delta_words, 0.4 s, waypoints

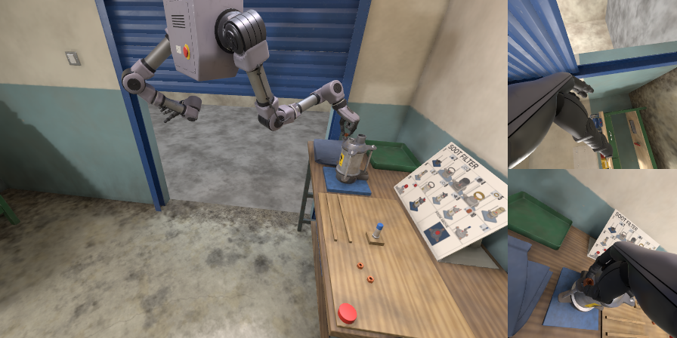R 455 461 1036, 0 100 0, 92 0 -39, 3, tips 14 33 124, 22 59 125, 5 45 63, -12 43 56, -28 40 51. L -515 489 1311, -83 49 -25, 37 16 -92, 96, tips 15 12 123, 26 -105 124, 5 -106 125, -16 -106 122, -40 -102 103. Base. Camera 1543, 1 54 84, 100 -1 0

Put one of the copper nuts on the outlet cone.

R down 3 tipaway 0 close 3t503515495i499485494m500500500r500500500l500500500 L right 0 B500500500
